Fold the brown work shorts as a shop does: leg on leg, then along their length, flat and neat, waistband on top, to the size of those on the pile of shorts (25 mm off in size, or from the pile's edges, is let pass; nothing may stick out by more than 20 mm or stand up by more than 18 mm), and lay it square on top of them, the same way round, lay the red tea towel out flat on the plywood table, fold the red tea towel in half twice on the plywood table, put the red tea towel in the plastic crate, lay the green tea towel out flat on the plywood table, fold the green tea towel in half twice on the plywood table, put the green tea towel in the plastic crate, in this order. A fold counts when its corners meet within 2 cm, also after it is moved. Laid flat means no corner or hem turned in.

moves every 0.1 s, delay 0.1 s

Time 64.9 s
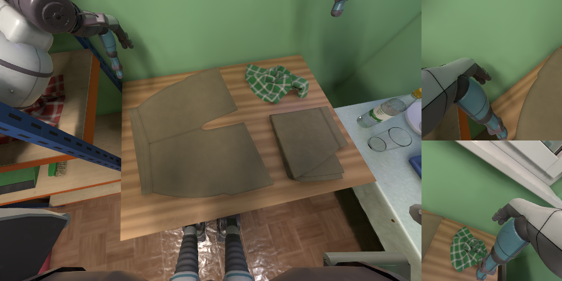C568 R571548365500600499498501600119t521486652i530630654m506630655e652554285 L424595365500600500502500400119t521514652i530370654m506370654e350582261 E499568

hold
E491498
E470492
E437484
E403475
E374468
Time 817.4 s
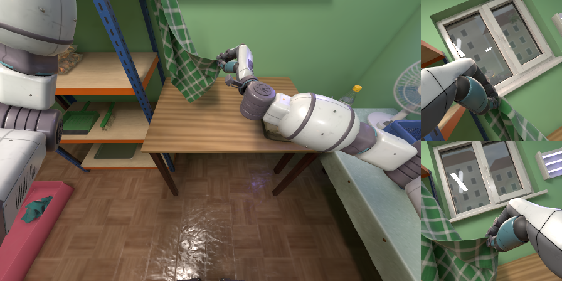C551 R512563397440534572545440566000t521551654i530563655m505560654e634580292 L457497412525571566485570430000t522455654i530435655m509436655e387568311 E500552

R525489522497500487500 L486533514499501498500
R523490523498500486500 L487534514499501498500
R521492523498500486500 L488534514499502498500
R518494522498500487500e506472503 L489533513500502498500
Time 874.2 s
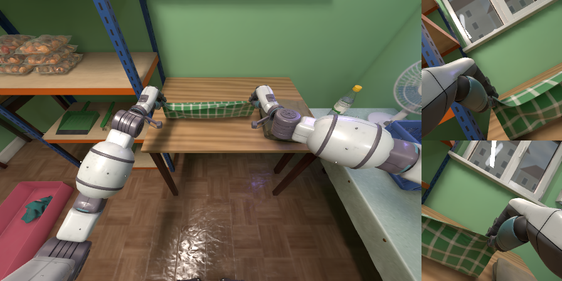C551 R552613399487572569495430572000t520552653i530563655m505561654e651574273 L441616401512571569496570429000t520451653i531437655m504442653e394638245 E500552

R500515485 L500515485
R501515485 L500514485
R500514486e503502493 L500514486
R500514486 L500515486
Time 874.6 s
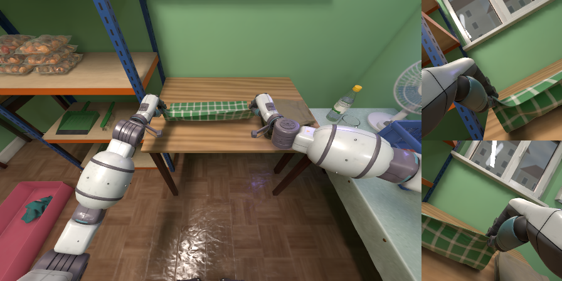C551 R552619393487572569495430572000t520552653i530563655m505561654e652577269 L440622395512571569496570429000t520451653i531437655m504442653e394640238 E500552

R500514486 L500514485
R500515485 L500514485
R500514485 L501512485
R500513484 L501511485
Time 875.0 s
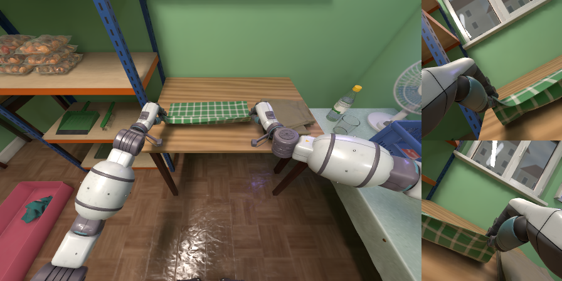C551 R552625387487572569495430572000t520552653i530563655m505561654e653579266 L440628389512571569496570428000t520451653i531437655m504442653e395642230 E500552

R500514484 L500512485
R500513485 L500511485
R500514485e503502493 L500511484
R500513484e503501494 L500510484
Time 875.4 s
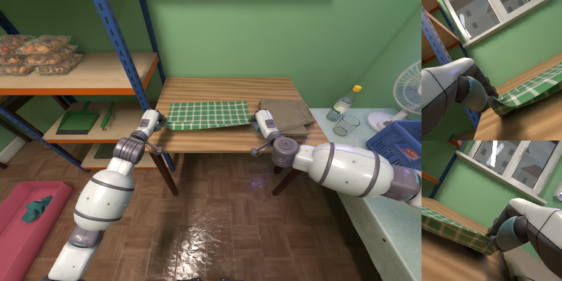C551 R552631381487572569495430572000t520552653i530563655m505561654e654581263 L441632382512571569496570428000t520451653i531437655m504442653e396643223 E500552

R500513484 L500510484
R500513484 L500510484
R500512484 L500510484e497498482
R500513484 L500511484e497498482
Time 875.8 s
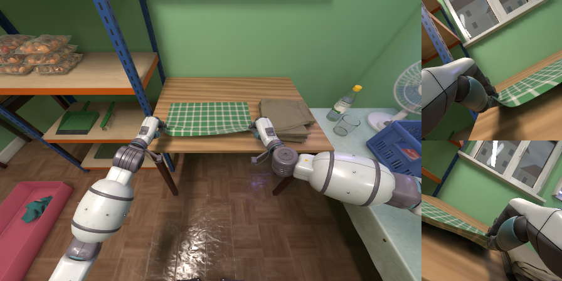C551 R552635374487571569495430571000t520552653i530563655m505561654e655582260 L441636376512571569497570429000t520451653i531437655m504442653e397644215 E500552

R500512484 L500510484e500499482
R500513484 L500512484e503501481
R500511485 L500510485e503501482
R500510486 L500510486e503501483
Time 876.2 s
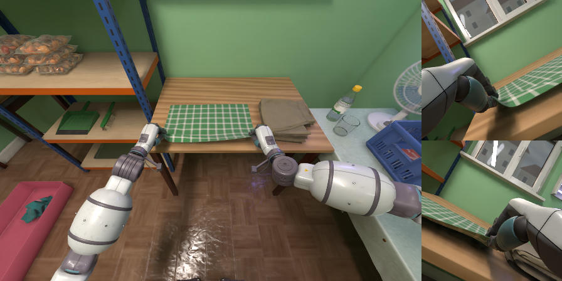C551 R553641368487572569495430572000t520552653i530563655m505561654e656584256 L441640369512571569496570428000t520451653i531437655m504442653e397644207 E500552

R500507489 L500507489e503500487
R500505492 L500506492e502500491
Le501500495
hold
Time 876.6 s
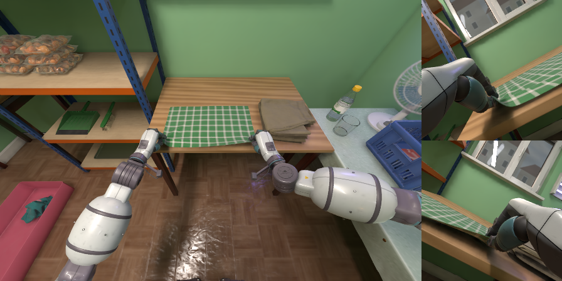C551 R552644363487571569495430571000t520552653i530563655m505561654e656584254 L441643365512571569497570429000t520451653i531437655m504442653e398644202 E500552

hold
L500501500
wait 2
R500501500 L500501501t506464483
R500502501t505526488i498485494m502496497 Lt505473488i498518492m502503497
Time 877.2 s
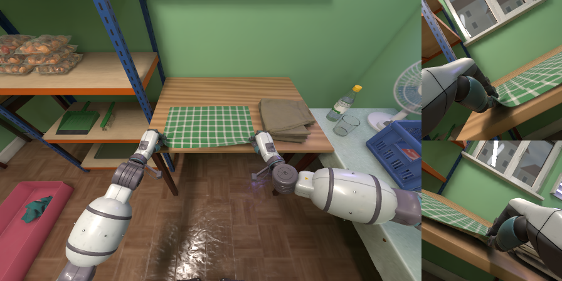C551 R552644363487572569495430572000t520552653i530563655m505561654e656584254 L441644364512571569497570428000t520451653i531437655m504442653e398644201 E500552

R500501503t503503497i499501499m501509500 L500501502t503495496i499499498m501490500
R500500504t502485500i500514500m501518501 L500499503t501512500i499484500m500484501
R500498503t503482501i500518501m500516501 L500498504t501516500i498485499m501479501
R500497503t502482501i500519500m500513501 L500497504t501517501i498483499
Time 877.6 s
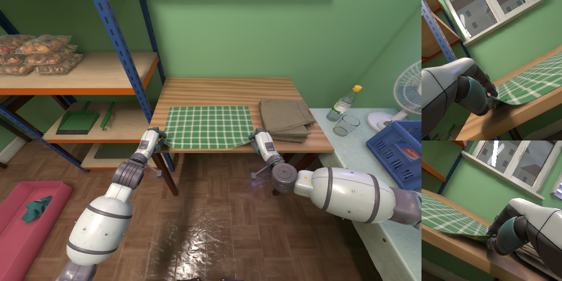C551 R552645364487572568495431572007t521545653i530571655m506574654e656585255 L441644365512571569497570428006t521455652i531428655m505429654e398644202 E500552

R500497503t500493500i500507499m500505500 L501498503t500507501i499493500m501493501
R500498502t500499500 L500498502
R501499498 L499499498t500499500
R503499495t500501500i500499500 L497498495t500499500i500501500
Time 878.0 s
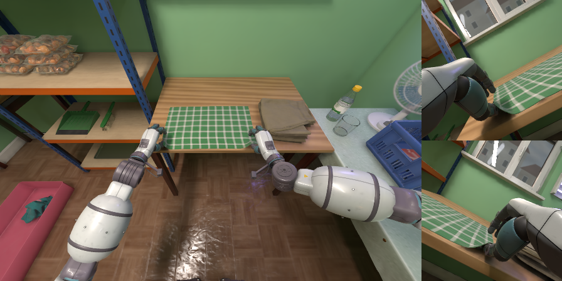C551 R552644365487572568495431572028t522534653i530582654m506582654e656585255 L441643366512571569497570428028t521466653i530418654m506418655e398644203 E500552

R505499491 L496499491
R506499488 L494500488
R506500486 L494501486
R506501486 L494500486
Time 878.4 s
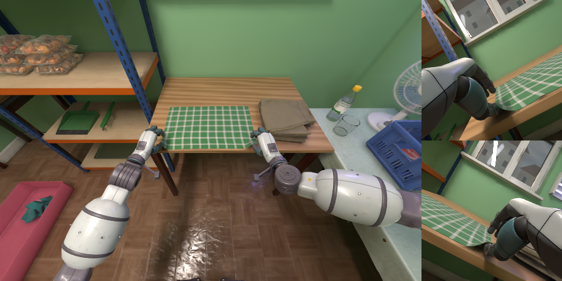C551 R554643361487572569495430572027t522534653i530582654m506582654e657583252 L439643363512571569497570428027t521466653i530418654m506419655e397643200 E500552

R506501485 L494500485
R505501483e506492492 L495501483
R504502481 L497502481
R503502480 L498503479
